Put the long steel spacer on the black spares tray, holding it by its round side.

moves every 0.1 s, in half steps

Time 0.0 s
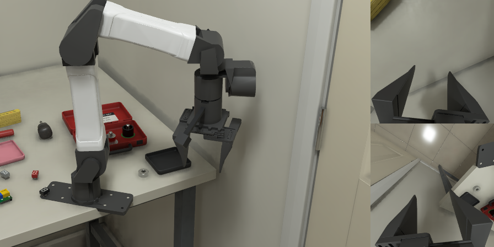C530 R516685520503600501403502523075 L348687639500600498403501524075

R500500500500500500493
R487500516504498499500
R468502540512496498493
R447502567519496498500
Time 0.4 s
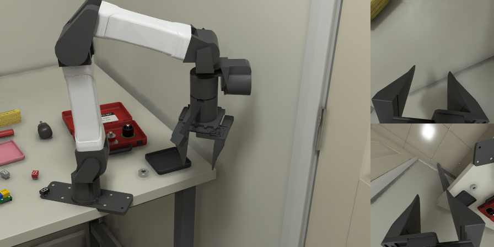C530 R513685524503600505402502522061 L348687639500600498403501524075

R435502590522496498493
R428506604523494496500
R423510608522494498493
R422510603522494498500
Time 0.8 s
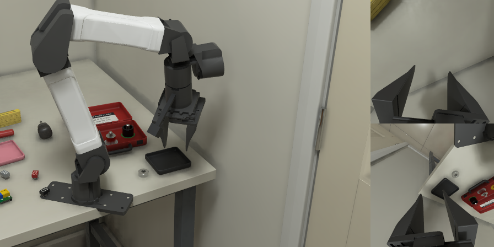C530 R501686543505598519402501518047 L348687639500600498403501524075

R424512602523496499500
R421514602524496498500
R418516602523494499500
R414516600522494498500
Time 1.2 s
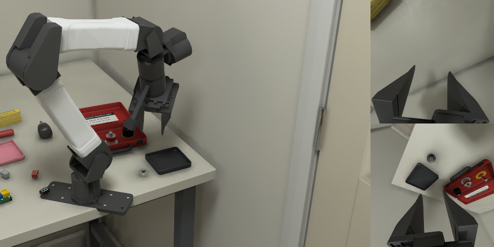C530 R487688562505594533401500515047 L348687639500600498403501524075

R410516595522494498500
R405520586517496499500
R403524578
R412530563
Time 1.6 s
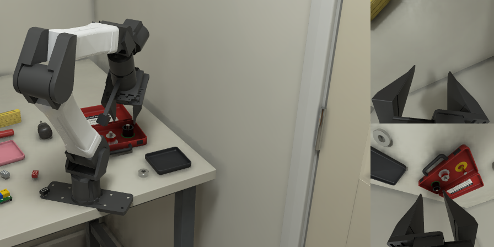C530 R470692579505590542401500512047 L348687639500600498403501524075

R425532547
R449530526
hold
hold
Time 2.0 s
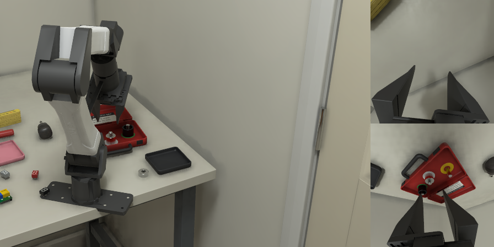C530 R461695584505590542401500512047 L348687639500600498403501524075

R499506498
hold
R502522499
R504546499495500497500
R504562499493500495500
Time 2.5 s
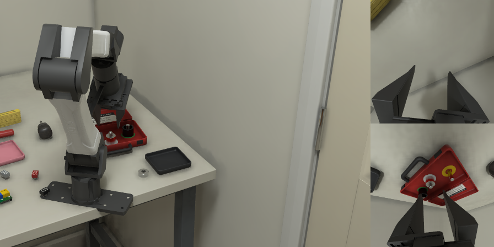C530 R462700584505591541401500512047 L348687639500600498403501524075

R504564502495498494490
R502554506496498495500
R501542504
R501530502
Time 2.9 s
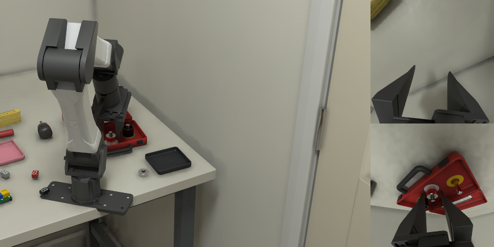C530 R462709585507592540401502512037 L348687639500600498403501524075

hold
hold
R500506497499500498463
hold
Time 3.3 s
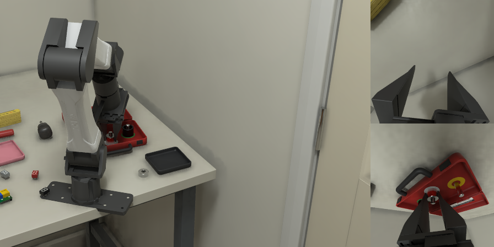C530 R462709585507592540401502512024 L348687639500600498403501524075

hold
R501494502500500497500
R501474507503500497500
R502454509506500498500
R502440509
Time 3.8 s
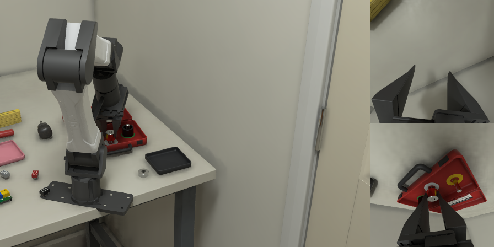C530 R462706585507591540401503512024 L348687639500600498403501524075

R501434507
R501434507
R499446506
R499466506
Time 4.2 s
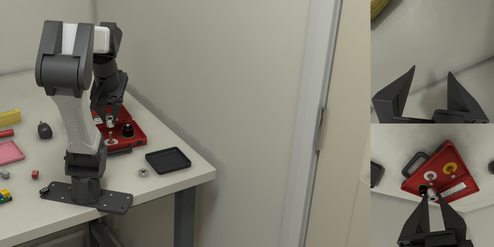C530 R462696585507591541401503512024 L348687639500600498403501524075

hold
hold
R505486503
R525480492504508499500
R549474478504516499500
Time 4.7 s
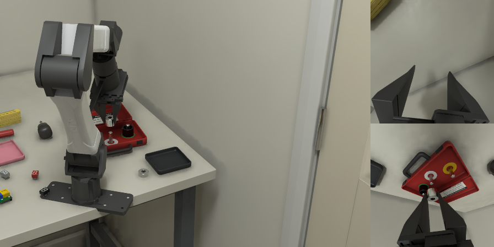C530 R463696584508591540401503513024 L348687639500600498403501524075

R576472463503524500500
R590476454503524500500
R593486449501524502500
R592498448500522503500
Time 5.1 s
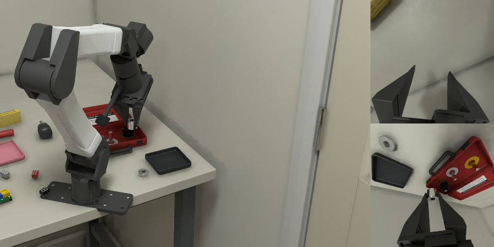C530 R479693575514592538404503529024 L348687639500600498403501524075

R592512448500522503500
R587526449500522503500
R571536457501522502500
R549542468501522502500
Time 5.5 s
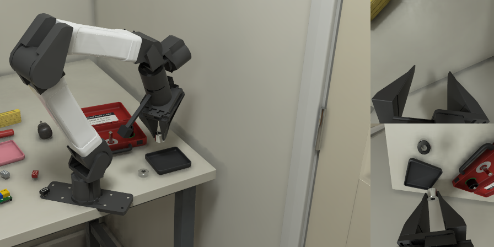C530 R495697566519592534410503543024 L348687639500600498403501524075

R525532480500516503500
R509518492
R503506500
hold
R501506502
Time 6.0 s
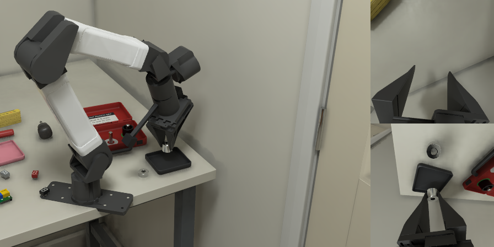C530 R498701563521592532413502549024 L348687639500600498403501524075

R500522500
R497538500500500500500
R496544498500498500500
R499538498
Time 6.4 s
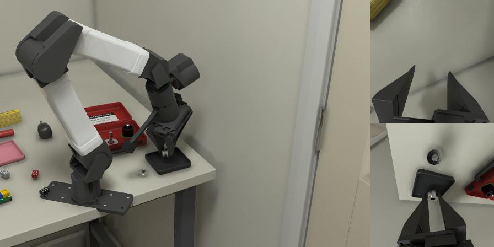C530 R497706562520593532413502549024 L348687639500600498403501524075

R501528502
R501522502
R501514502
hold
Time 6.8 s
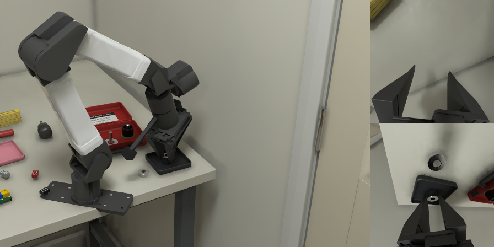C530 R498709563521592533413503549024 L348687639500600498403501524075

hold
hold
R497508500500500500521
hold
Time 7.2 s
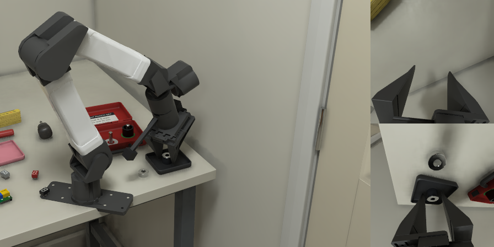C530 R498710563521592533413503549045 L348687639500600498403501524075

hold
hold
R500486500
R504454499502500499500
R506420498502500496530
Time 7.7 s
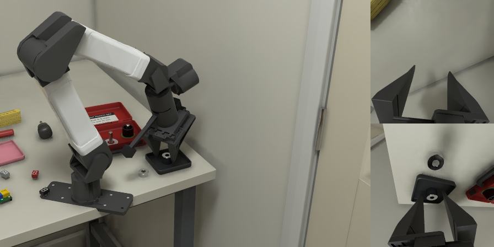C530 R497706562520593532413502549045 L348687639500600498403501524075

R506398495
R500398487505500496500
R491404479
R488426482
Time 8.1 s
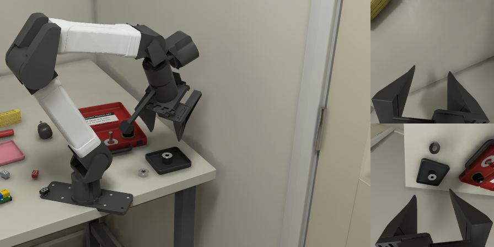C530 R497688560522592533413503549075 L348687639500600498403501524075

R491456489
hold
hold
hold
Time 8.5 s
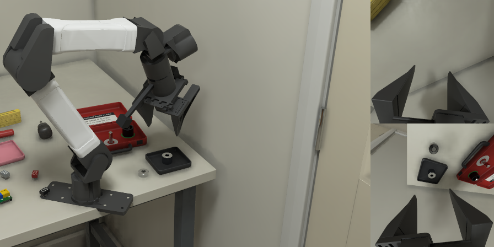C530 R496686559522592533413503549075 L348687639500600498403501524075

hold
hold
hold
hold
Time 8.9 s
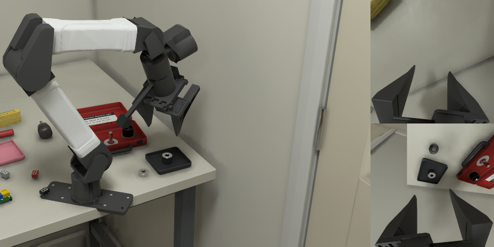C530 R496686559522592533413503549075 L348687639500600498403501524075

hold
hold
hold
hold
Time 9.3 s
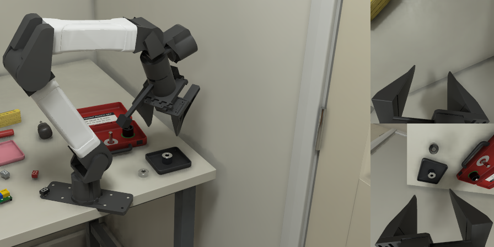C530 R496686559522592533413503549075 L348687639500600498403501524075

done
